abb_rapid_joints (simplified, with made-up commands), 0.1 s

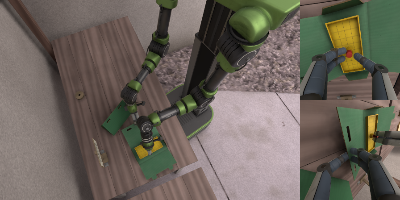R joints -25 8 84 -1 -89 -51, 502 53 897, 19 63 -75, 15 74 66, 0, tips 0 -9 145, 12 8 147, -12 8 146. L joints -9 6 86 -39 -82 -103, 528 222 890, 0 0 -100, 40 92 0, 18, tips 0 18 144, 12 -17 146, -12 -18 146. Torso joints 763. Base. Camera 639 476 2194, -20 -35 -91, -82 57 -3
T_ROB_R: MoveAbsJ [-25.4,7.8,84.2,-0.6,-89.4,-50.9], v10, fine, tool0;
T_ROB_R: g_MoveTo 0.0;
T_ROB_R: Set_thumb [0.0,-9.1,145.1];
T_ROB_R: Set_index [11.5,7.8,146.6];
T_ROB_R: Set_middle [-11.5,7.9,146.1];
T_ROB_L: MoveAbsJ [-8.6,6.1,86.5,-38.8,-82.2,-103.1], v10, fine, tool0;
T_ROB_L: g_MoveTo 18.3;
T_ROB_L: Set_thumb [0.0,17.6,144.4];
T_ROB_L: Set_index [11.5,-17.1,145.6];
T_ROB_L: Set_middle [-11.5,-18.5,145.7];
Set_torso [763.3];
Set_base [0.0,0.0,0.0];

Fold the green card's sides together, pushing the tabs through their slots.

T_ROB_R: MoveAbsJ [-25.5,7.9,84.1,-0.8,-89.5,-50.8], v10, fine, tool0;
T_ROB_R: Set_thumb [0.0,2.7,139.3];
T_ROB_R: Set_index [11.5,-3.0,142.0];
T_ROB_R: Set_middle [-11.5,-0.8,142.4];
T_ROB_L: MoveAbsJ [-8.7,6.1,86.2,-38.8,-82.0,-102.8], v20, fine, tool0;
T_ROB_L: g_MoveTo 14.1;
T_ROB_L: Set_thumb [0.0,15.6,145.4];
T_ROB_L: Set_index [11.5,-14.1,146.6];
T_ROB_L: Set_middle [-11.5,-16.2,146.1];
Set_base [0.1,0.1,0.0];
